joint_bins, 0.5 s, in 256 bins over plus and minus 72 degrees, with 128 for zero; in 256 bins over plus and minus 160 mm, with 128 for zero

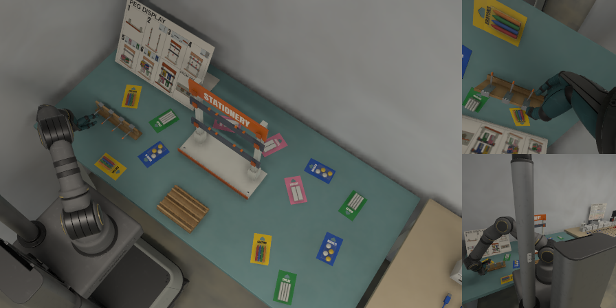R joints -53 53 12 90 -65 48 -46, 396 347 855, 89 -33 -33, -27 22 -94, 18, tips 13 18 104, 13 61 105, 5 37 63. Torso joints 586. Base. Camera -53 -559 2453, 37 23 -90, 60 -80 4

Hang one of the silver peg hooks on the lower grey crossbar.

128 135 126 125 122 126 117 58 128 128 128 128 128 128 128 128 128 128 128 128 128
